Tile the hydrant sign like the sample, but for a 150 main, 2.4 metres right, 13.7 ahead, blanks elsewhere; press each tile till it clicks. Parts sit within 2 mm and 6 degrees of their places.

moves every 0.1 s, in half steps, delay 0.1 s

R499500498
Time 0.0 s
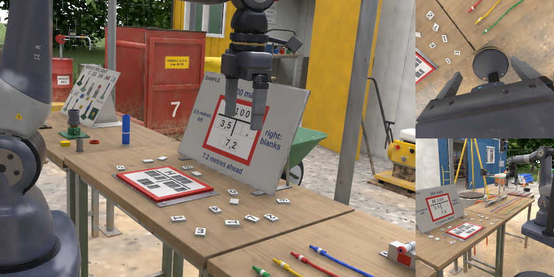C514 R522546457500600500533500405110e441472437

B501503500
B502513500
B505525500
B507537500
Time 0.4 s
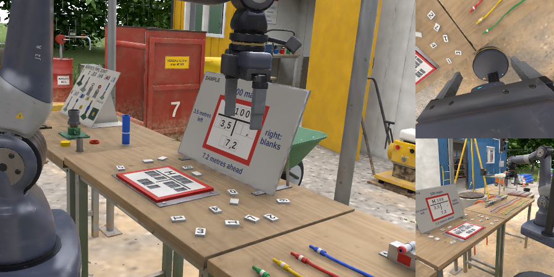C514 R521546462500600500532500405110e440472442

B509547500
B510555500
B511561501
B512562501
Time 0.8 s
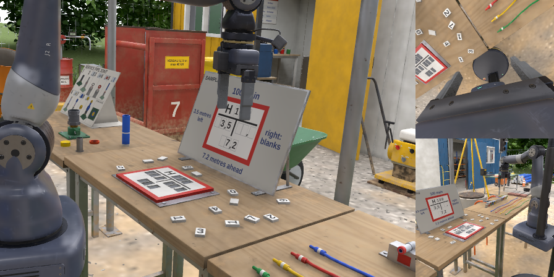C514 R517546485500600500533500405110e436472465

B512563500
B511560500
R499498498 B510555500
B509547500
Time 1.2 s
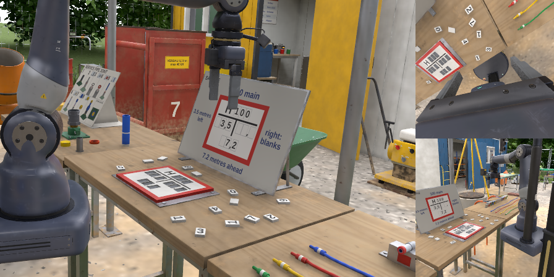C514 R513546512500600500533500405110e432472492

B507538500
B505527501
B503515500
hold
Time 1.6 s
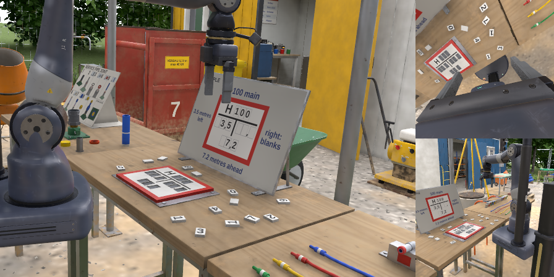C514 R511546525500600500533500406110e430472504

hold
hold
hold
hold
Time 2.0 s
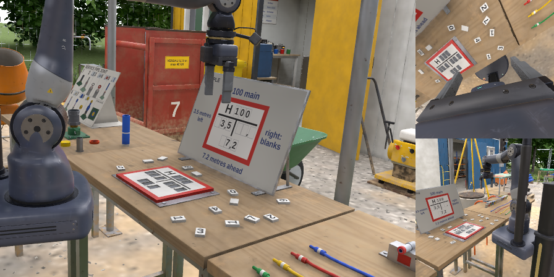C514 R511546524500600500533500405110e430472504

hold
hold
R502512496500492500460
R506532494500482500460
R514566489500464500460
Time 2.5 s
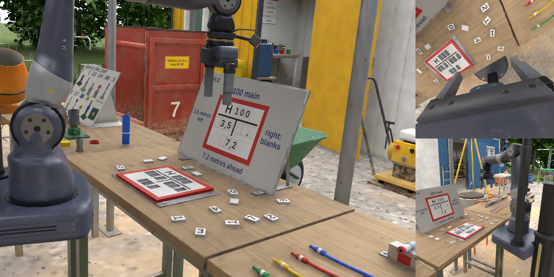C514 R512549524500600500539500408101e431472504

R521596485500448500460
R525612483500438500460
R527616483500436500462
R526618482500436500500
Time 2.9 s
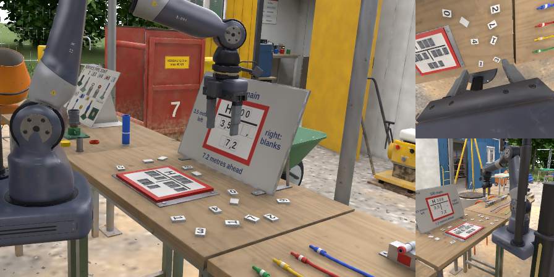C514 R517572521500600500574500432065e443475506

R526618482502434499500
R526618482502434499500
R525616483499436498500
R522610482499438498500
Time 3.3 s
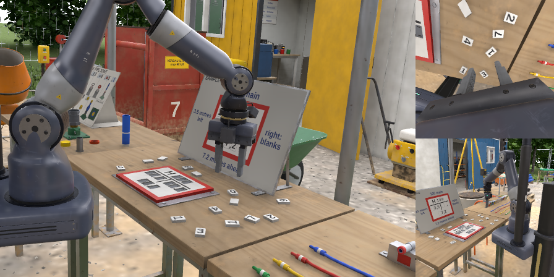C514 R522598517500600500597500475045e460484507

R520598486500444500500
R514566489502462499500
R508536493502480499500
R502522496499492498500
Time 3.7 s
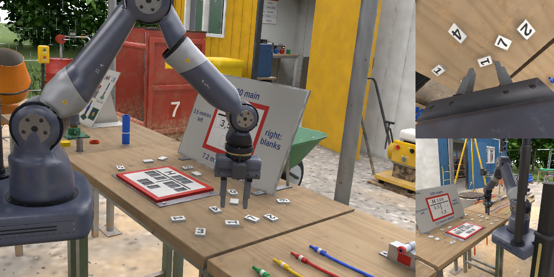C514 R526614515499600501600501504045e470491507

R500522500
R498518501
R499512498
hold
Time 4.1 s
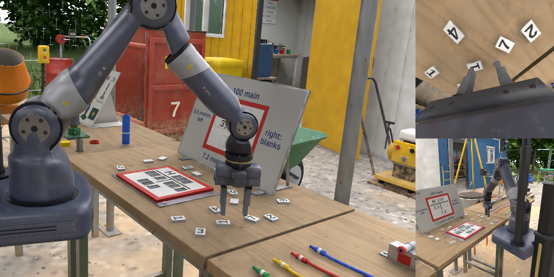C514 R526618515500600500600500505045e473494508

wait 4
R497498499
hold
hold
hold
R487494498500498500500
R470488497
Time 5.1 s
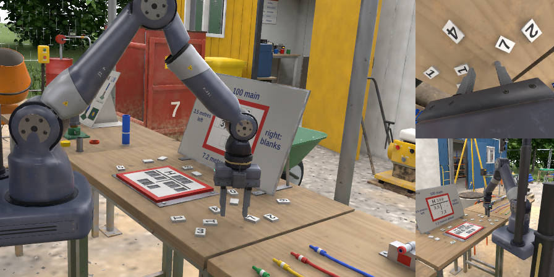C514 R525618515500600500600500505045e472493508

R445488498502496499500
R429490498502496499500
R443494499
R467500499500498500500
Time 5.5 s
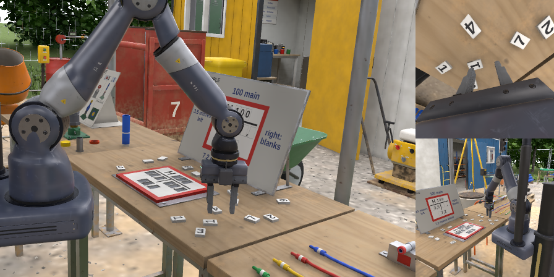C514 R514615514501600500600499508045e465487507

R486506499
R495508499
R499508498
R500506500
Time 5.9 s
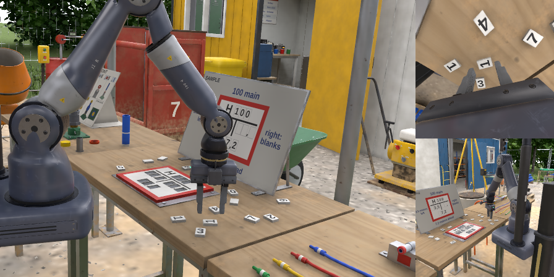C514 R511617514501600500600499509045e465487507

R500504500
hold
hold
hold
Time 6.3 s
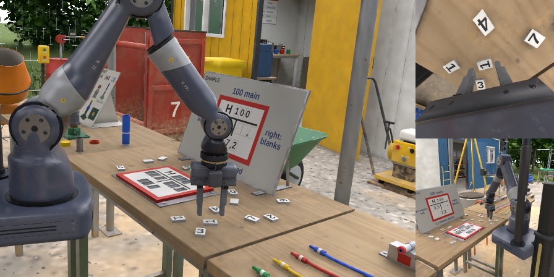C514 R511618514500600500600500509045e466488507

R499512498500502500500
R499526498
R499526498500502500500
R499516498
R499508498
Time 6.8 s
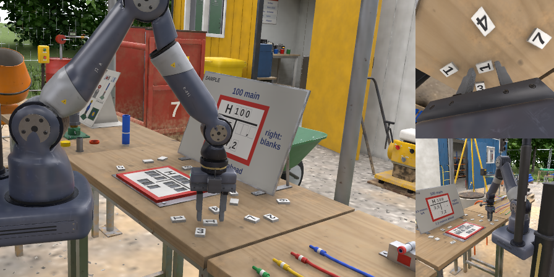C514 R511622514501600500600499507045e469490508

hold
hold
R500498500500500500460
R500498500500500500460
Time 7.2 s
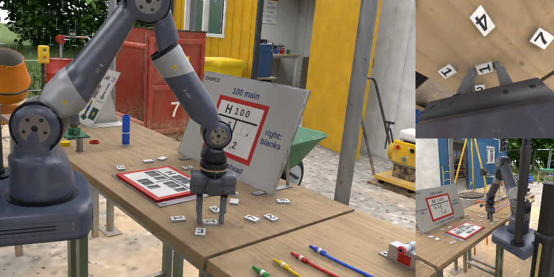C514 R511623514500600500600500507044e469491508

R497498499500500500460
hold
hold
R500500500
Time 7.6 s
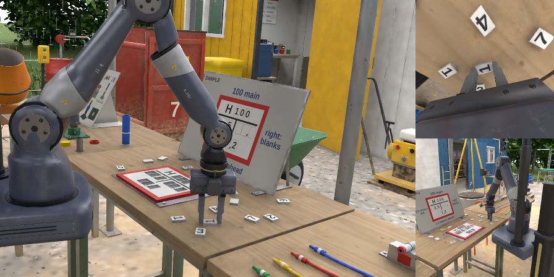C514 R511623514500600500600500507035e469491508

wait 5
R499478498
R498456501500504500500
R493452516500516500500
R487462536500534500500
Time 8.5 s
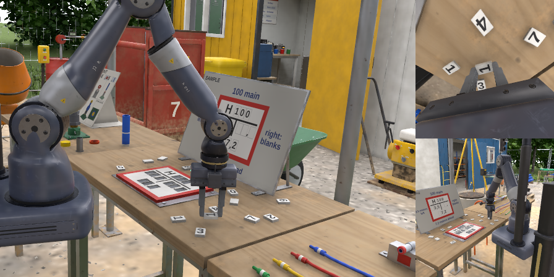C514 R511616515500600500600500502035e464487508

R477472563500558500500
R472482585500578500500
R469490596501590502500
R469496596503592501500
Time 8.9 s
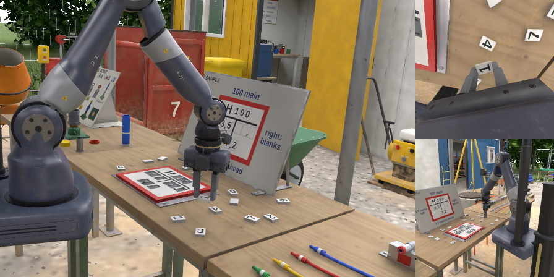C514 R505612532500600500587500451035e458484516

R469500596502594499500
R469500596502592499500
R467500597502594499500
R467498597503594501500
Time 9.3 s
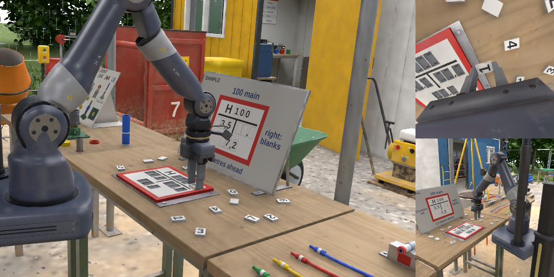C514 R498612553501600500536499407035e455485526

R468498594501592502500
R469498596500594500500
R469500596502594499500
R469500591503590501500
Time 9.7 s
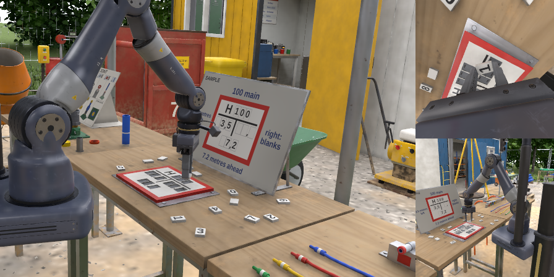C514 R492612574501600499468500405035e452488537

R469498589503586501500
R472500578502578499500
R482502555502556499500
R490508527500530500500
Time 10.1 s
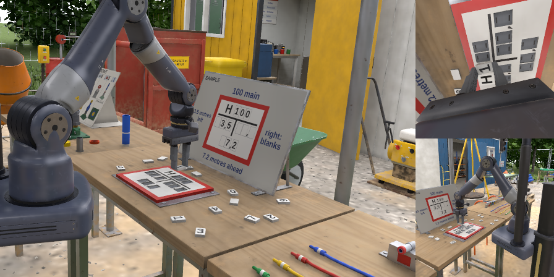C514 R486612591501600500423500436035e449492546

R496512509
R500518500
R501518497503500501500
R501512497
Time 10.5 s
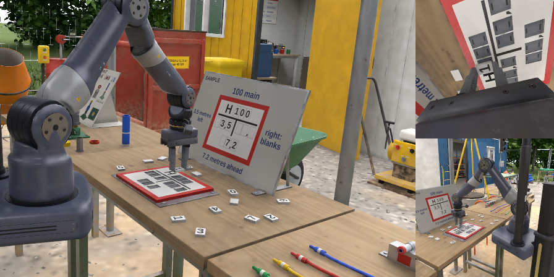C514 R486616592500600500420500440035e450494548

R499506498
hold
hold
hold
R500506496
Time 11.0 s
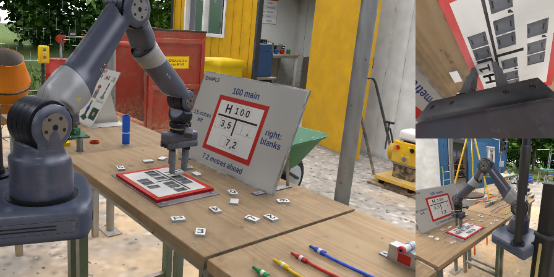C514 R486617592500600501420501440035e451494548

R501512495
R502514496
R502512499
R499514498
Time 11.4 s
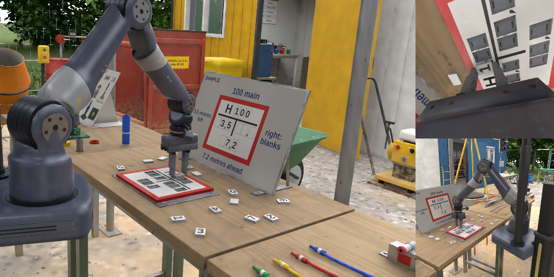C514 R486620592500600500420501440035e452496549

R499520498500500500500
R499528498498500501500
R499534498
R499536498
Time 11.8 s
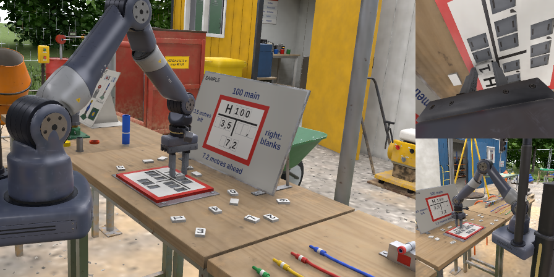C514 R486620592501600500420501440035e452496550

hold
hold
hold
R499536498
R499542498
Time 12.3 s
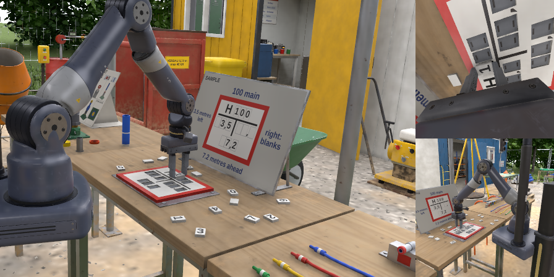C514 R486621592501600501420501440035e452497550

hold
hold
hold
R499518498
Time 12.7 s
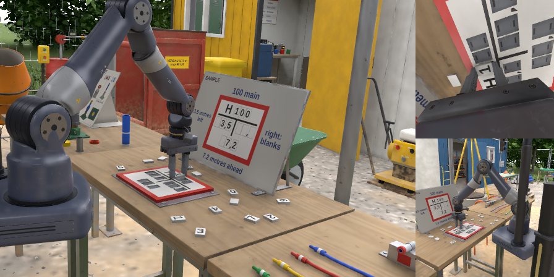C514 R486621592501600501420501441035e452497550

R500500496498500501510
R500496496
R499494498
hold
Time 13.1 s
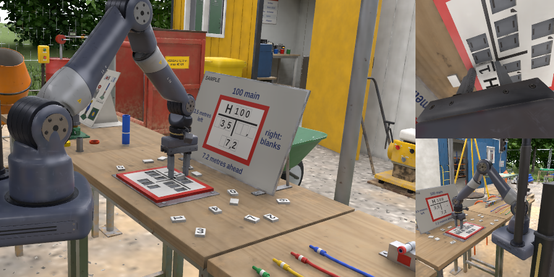C514 R486621592501600500420500441045e452496550

R499498498
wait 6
R501500497
hold
hold
hold
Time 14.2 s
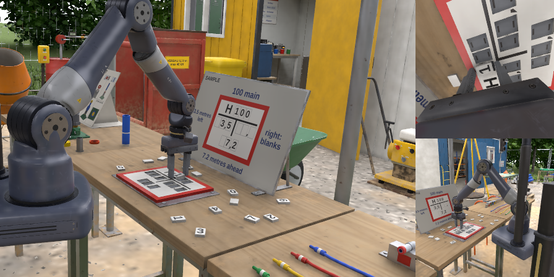C514 R486621592501600500420500440045e452496550

R494498494
R490496492501498502500
R491496493
R492498495
R495500496
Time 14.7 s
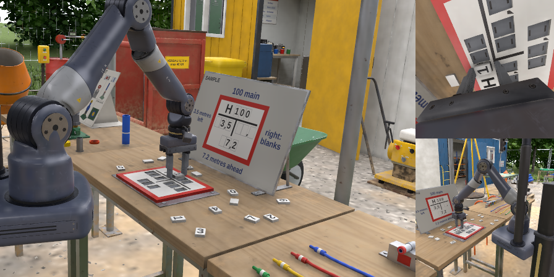C514 R485620591500600500420500440045e451495549

hold
R502498499
R505498501
hold
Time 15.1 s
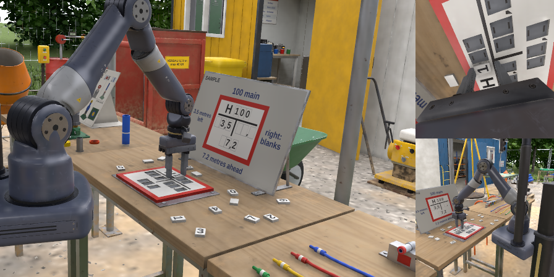C514 R485620591500600500420500440045e452495549

hold
hold
R500500500
R500500500500500500460
R500500500500500500460
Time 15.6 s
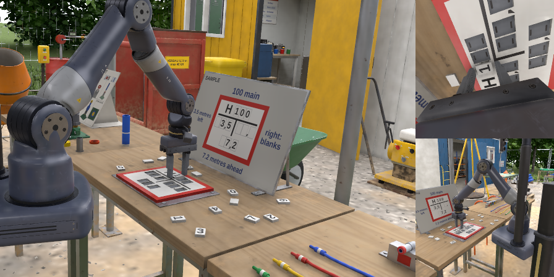C514 R485620591500600500420500440042e452496549

R499498498502500499460
R499498498502500499490
R499498498500500500490
R499500498500500500490
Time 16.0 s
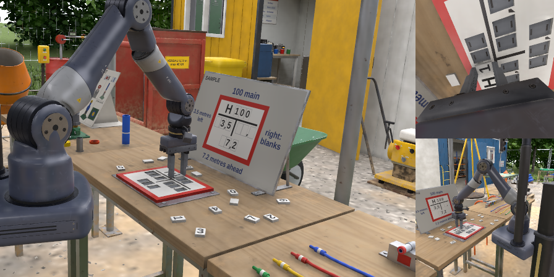C514 R485620592500600501420500440035e452496549

hold
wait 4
R499506498
R499514498
R499522498
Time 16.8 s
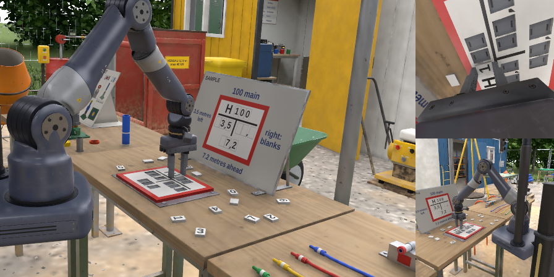C514 R485621592500600501420501440035e452496550

R499528498
R499530498
hold
hold
R499514498
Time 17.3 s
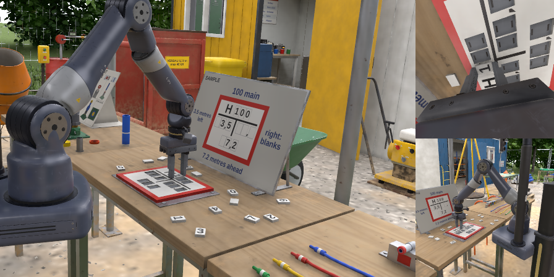C514 R485621592501600501420501440035e452496550

R499500498498500501510
R498498497
hold
R499496498
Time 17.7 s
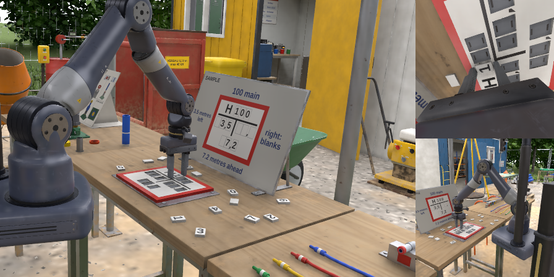C514 R485621591500600500420500440045e452496550

hold
hold
hold
R501482497
R497466499500498500500
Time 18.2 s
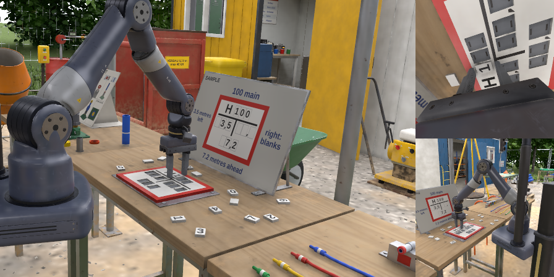C514 R485620592500600500420500440045e451495549

R481462504502486499500
R461470512502470499500
R434478526500450500500
R411488535500432500500
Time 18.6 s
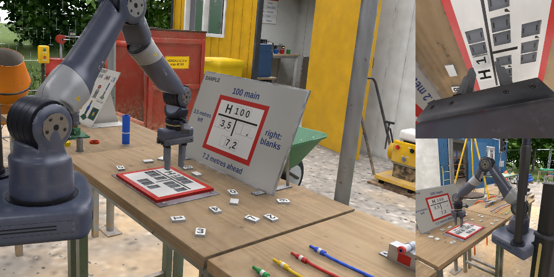C514 R479613594501600501431501428045e445491548

R400494539500422500500
R396496541500420500500
R398498540501422502500
R402498538501422502500
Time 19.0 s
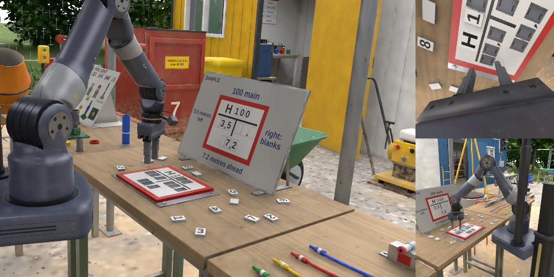C514 R458612603501600501482501402045e433489552

R405500536500426500500
R415500533500434500500
R443506522500454500500
R468512512500474500500
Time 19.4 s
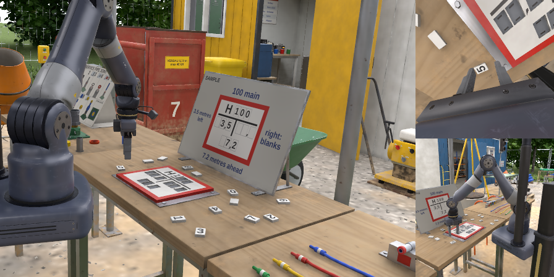C514 R438612610501600501534500406045e424490556

R488518503
R497520499501498502500
R502518499
R502514499
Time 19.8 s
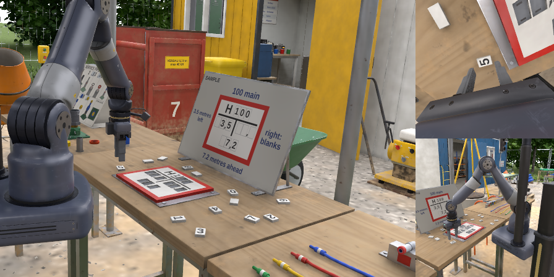C514 R436616612500600501540500409045e424492559

R501508497
hold
hold
hold
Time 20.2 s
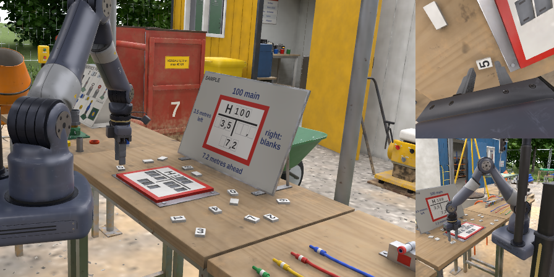C514 R436618611500600501540501408045e425493559

R502512499500502500500
R502526499500504500500
R502526499
R501518497
hold
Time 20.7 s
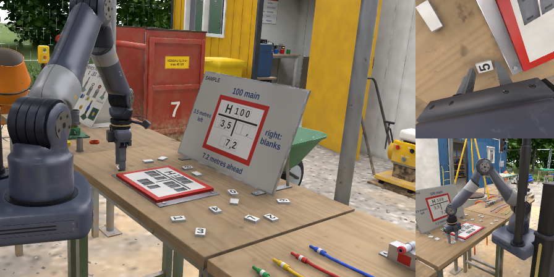C514 R436622612500600500538500408045e425496562

hold
hold
R499500498500500500460
R499500498500500500460
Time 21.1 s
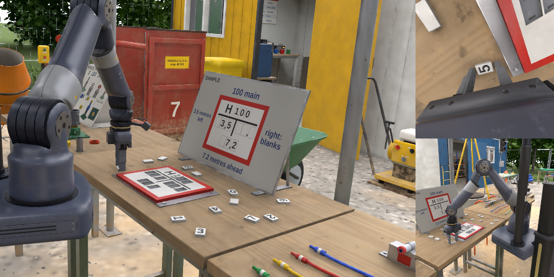C514 R436623611500600501538500408039e425496562

R501498497500500500461
R501498497
hold
hold
R499478498
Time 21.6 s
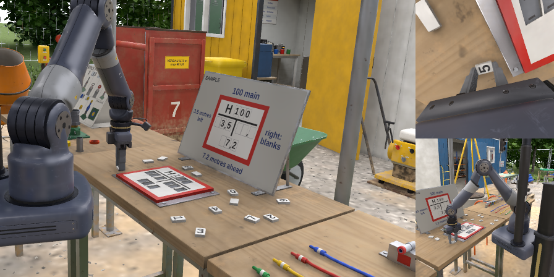C514 R436623611500600500538500408035e425496562

R502456496500502500500
R519450489500514500500
R543460479500530500500
R572470464500550500500
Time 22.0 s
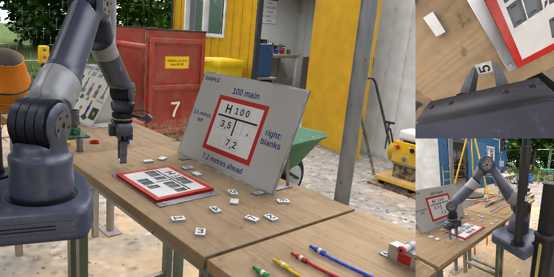C514 R441614609500600500528500404035e427491556

R597480451500568500500
R607492445500576500500
R611498445500580500500
R610500446500578500500
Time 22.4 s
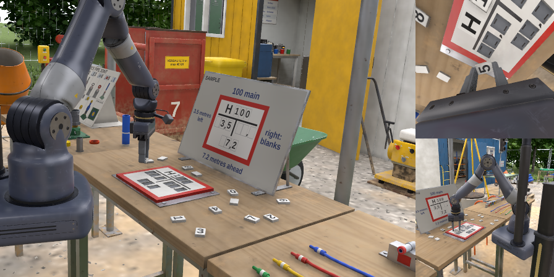C514 R463612599500600501474501403035e437489549

R609498444499578498500
R604498447499574498500
R590500453499566498500
R562504467499544498500
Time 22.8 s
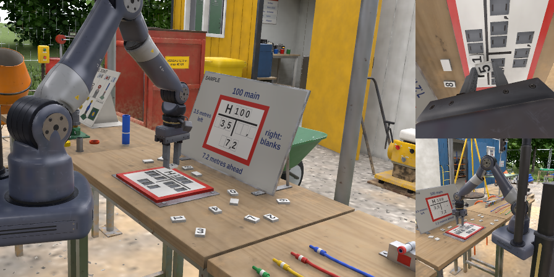C514 R485612588500600500427500431035e449490544

R533510480499524498500
R514514492500510500500
R503518498
R499518498
